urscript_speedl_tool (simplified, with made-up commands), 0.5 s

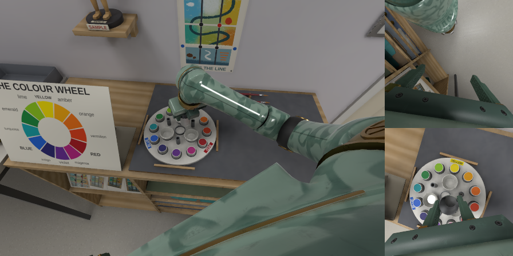R -27 484 393, -15 94 30, 90 1 43, 40. L -327 722 -56, -3 99 10, -77 4 -63, 110. Base. Head -30 55. Camera 1427, 0 82 57, 100 0 0

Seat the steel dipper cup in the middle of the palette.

right: speedl(in_tool([-0.004, -0.029, 0.068, 0.00, 0.01, -0.01]), a=5)
right: rq_move(186)
left: speedl(in_tool([0.000, 0.000, 0.000, 0.00, 0.00, 0.00]), a=5)
left: rq_move(0)
set_base([0.000, 0.000, 0.000])
set_head([0.00, 0.00])
